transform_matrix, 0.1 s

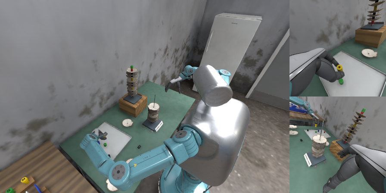R 431 -254 267, -17 25 -95, 83 55 0, 96, tips 15 -13 123, 24 106 124, 7 106 125. L 573 380 122, -9 -49 -87, -98 18 0, 4, tips 16 -33 124, 16 -60 125, 7 -44 64. Base. Camera 5 625 930, 51 -60 -61, -74 -67 4
right matrix: -0.528 0.832 -0.169 0.431 0.792 0.555 0.254 -0.254 0.305 0.001 -0.952 0.267; gripper: 0.096; thumb: 0.015 -0.013 0.123; index: 0.024 0.106 0.124; middle: 0.007 0.106 0.125
left matrix: -0.159 -0.983 -0.092 0.573 -0.855 0.183 -0.486 0.380 0.494 0.001 -0.869 0.122; gripper: 0.004; thumb: 0.016 -0.033 0.124; index: 0.016 -0.060 0.125; middle: 0.007 -0.044 0.064
base: 0.000 0.000 0.000

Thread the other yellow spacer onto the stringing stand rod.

right matrix: -0.528 0.832 -0.169 0.431 0.792 0.555 0.254 -0.253 0.305 0.000 -0.952 0.267; thumb: 0.015 -0.012 0.123; middle: 0.006 0.106 0.125
left matrix: -0.246 -0.958 -0.143 0.561 -0.829 0.285 -0.481 0.337 0.502 0.000 -0.865 0.156; gripper: 0.000; thumb: 0.016 -0.045 0.120; index: 0.018 -0.049 0.122; middle: 0.007 -0.045 0.062
